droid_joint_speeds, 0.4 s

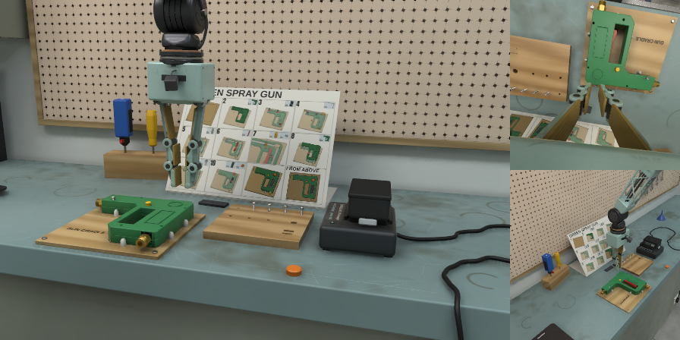R joints 0 47 99 1 35 -1, 837 8 94, -1 1 -100, 0 100 1, 20. Torso joints 164. Camera -65 -395 349, 94 25 -24, 26 -97 1

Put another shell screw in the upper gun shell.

[0.26, 0.09, -0.23, 0.00, 0.14, -0.26, 0.89, 0.000]
